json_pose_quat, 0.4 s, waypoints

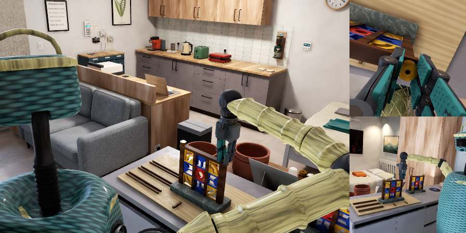R 634 -382 258, -1 0 -100, -56 -83 1, 21. Base. Camera -429 -320 821, 93 12 -36, 15 -99 4
{"arm": {"position": [0.634, -0.382, 0.258], "rotation": [0.003, 0.956, -0.293, -0.003], "gripper": 0.021}, "base": [0.000, 0.000, 0.000]}

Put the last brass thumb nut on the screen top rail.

{"arm": {"position": [0.633, -0.382, 0.257], "rotation": [0.005, 0.749, -0.662, -0.001], "gripper": 0.000}}
